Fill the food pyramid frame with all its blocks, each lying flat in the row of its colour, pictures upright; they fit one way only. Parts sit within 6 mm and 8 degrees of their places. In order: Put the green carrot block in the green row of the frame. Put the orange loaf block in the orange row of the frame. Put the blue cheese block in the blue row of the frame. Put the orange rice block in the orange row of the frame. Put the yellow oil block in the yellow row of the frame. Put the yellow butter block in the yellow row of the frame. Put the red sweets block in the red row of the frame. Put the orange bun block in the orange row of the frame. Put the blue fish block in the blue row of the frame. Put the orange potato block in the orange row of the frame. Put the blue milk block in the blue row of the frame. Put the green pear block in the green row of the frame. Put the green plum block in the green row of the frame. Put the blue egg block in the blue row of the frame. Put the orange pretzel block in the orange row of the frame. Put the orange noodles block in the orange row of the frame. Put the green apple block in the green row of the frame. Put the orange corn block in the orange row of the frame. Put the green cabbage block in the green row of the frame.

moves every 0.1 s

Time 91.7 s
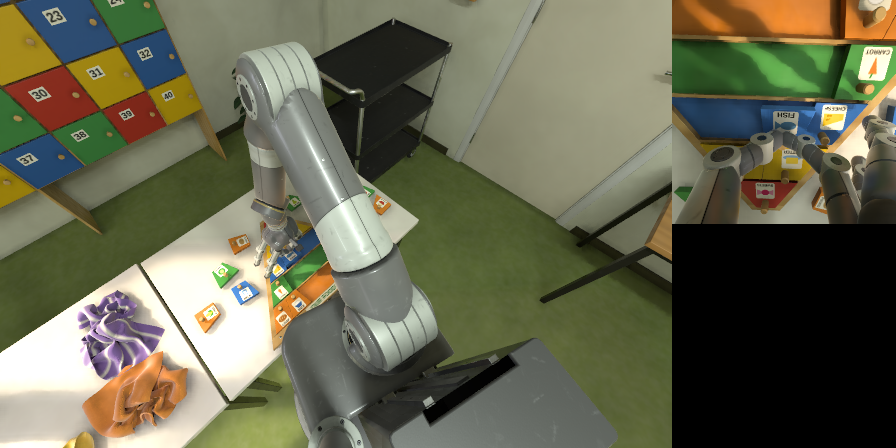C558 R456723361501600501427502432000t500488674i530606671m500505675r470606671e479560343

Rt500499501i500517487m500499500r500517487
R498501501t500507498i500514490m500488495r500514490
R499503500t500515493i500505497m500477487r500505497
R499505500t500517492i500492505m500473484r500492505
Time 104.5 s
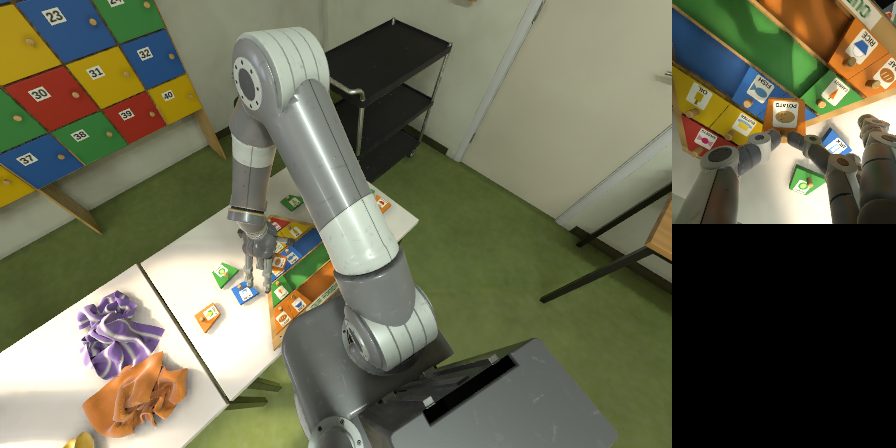C558 R447713346499600500473500404007t500484675i530603673m500514677r470599675e481553337

R553500469499529500500
R552501470499528500500
R548502472499526499500i500498501r500498501
R542504476499522499500
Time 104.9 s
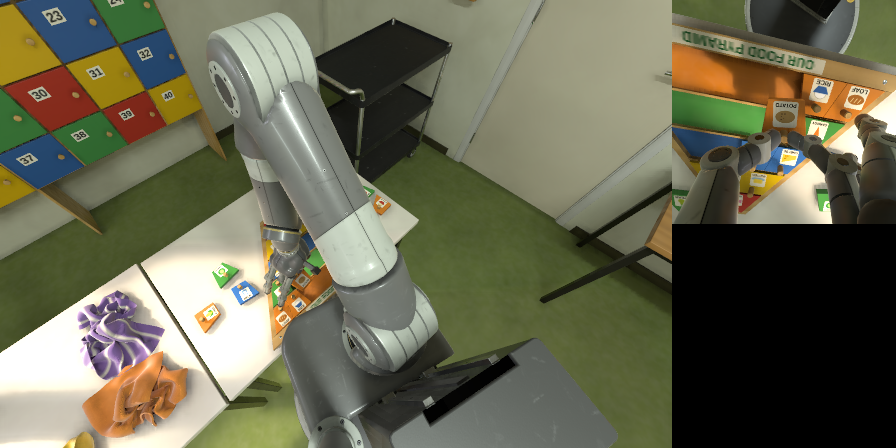C558 R468714333498600499436499423007t500484675i530600675m500514677r470596676e478546328

R529510484499515499500
R515516492500508499500
R506516497500503499500i500498501m500470484
R501512499
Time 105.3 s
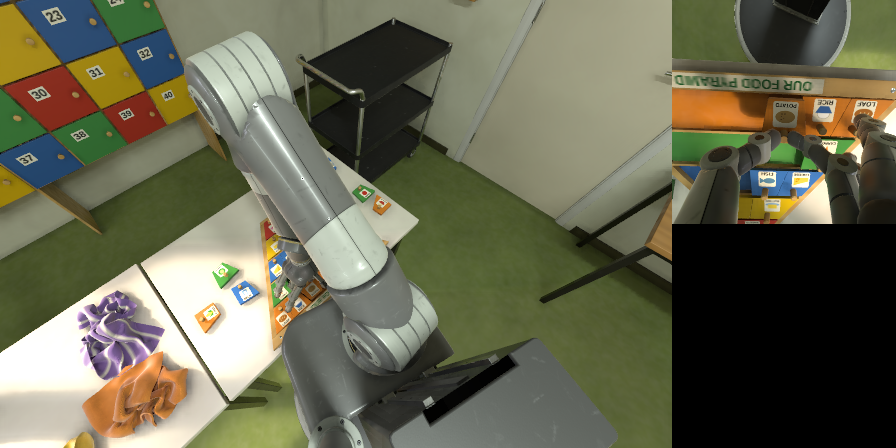C558 R475720330499600499428499431007t500484675i530598675m500514677r470595676e471551327

R500506500
hold
R500500500
hold
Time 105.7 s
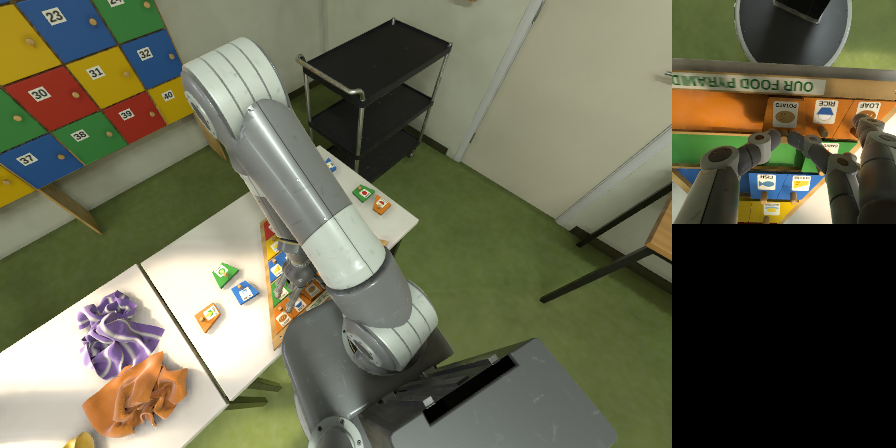C558 R475721330499600499428499431007t500484675i530597676m500514677r470595676e469553328

Re503500503
R501500500
R501501500499499501500
R501503499
